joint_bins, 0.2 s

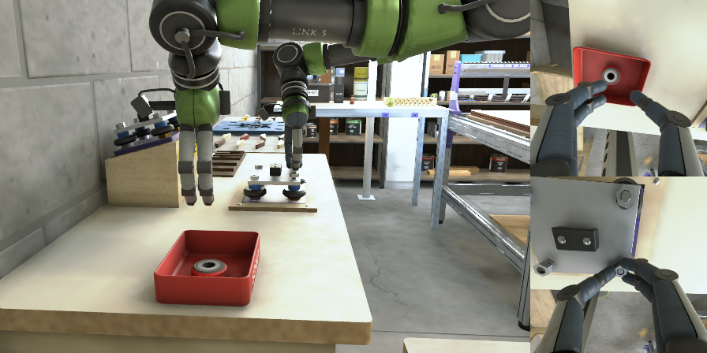R joints -7 26 54 37 -94 70, 575 -92 68, -1 -2 -100, 43 -90 1, 6, tips 0 -12 144, 12 11 146, -12 11 146. L joints 25 18 75 40 -94 90, 563 366 125, 0 0 -100, 38 -93 0, 32, tips 0 25 145, 12 -25 146, -12 -25 147. Torso joints 829. Base. Camera 259 896 291, 36 -90 -24, -93 -37 0

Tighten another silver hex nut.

127 110 154 129 172 193 0 128 128 128 128 128 128 128 128 128 128 128 128 128 128 128 66 128 128 128 128 128 128 128 128 128 128 128 128 128
